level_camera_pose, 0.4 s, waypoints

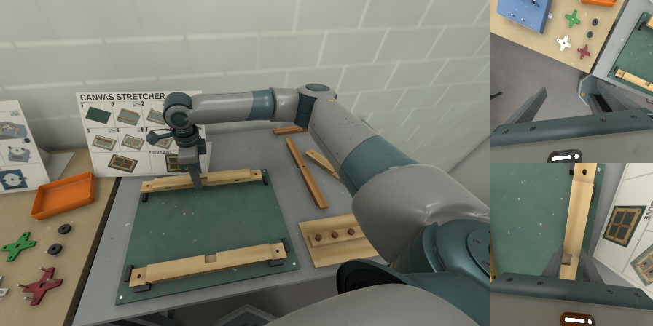R -154 510 415, 1 100 -1, -15 1 99, 40. L -512 265 -4, 1 100 0, 75 0 66, 128. Base. Head -25 46. Camera 566, 0 72 69, 100 0 0
R461627354501600499485501599040 L372566249501600500575500566128 B500500500 E500500

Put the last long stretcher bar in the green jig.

R460630354500600500483500599030
